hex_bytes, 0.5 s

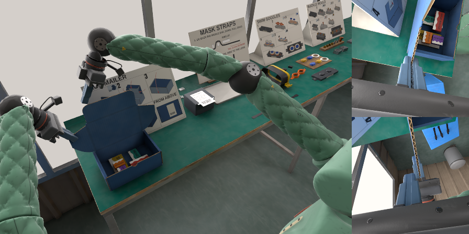R -333 469 666, -43 86 -27, 54 0 -84, 0. L -394 591 606, 43 86 28, 54 0 -84, 2. Base. Camera 782, -3 64 77, 100 4 0

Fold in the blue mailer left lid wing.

85CA0D8CD80A80381EFFF8048037FE800800800FFF800800800
